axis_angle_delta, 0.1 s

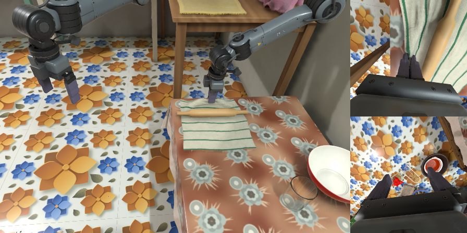R 531 -309 243, 0 0 -100, 0 100 0, 94. L 110 44 41, -4 -2 -100, 88 47 -4, 7. Base. Camera 890 206 698, -66 -27 -70, -42 91 4

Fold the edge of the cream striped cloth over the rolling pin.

right position: 0.0 0.0 0.0
left position: 2.5 1.2 2.4; rotation: -0.47 0.88 0.01 5.3; gripper: 0.8
base: 0.0 0.0 0.0
